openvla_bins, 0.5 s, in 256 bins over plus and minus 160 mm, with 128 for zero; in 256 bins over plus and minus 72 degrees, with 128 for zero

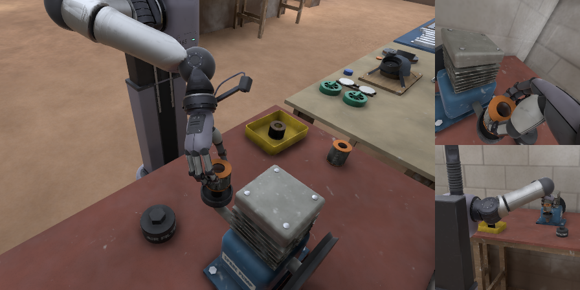R 2 49 488, 36 79 49, -35 60 -72, 44, tips 12 7 104, 18 63 105, 3 64 105, -10 59 102. Camera 532, 5 -75 -66

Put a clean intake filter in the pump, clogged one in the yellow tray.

127 145 142 127 127 129 93 128 128 128 128 128 128 128 128 128 128 128 128
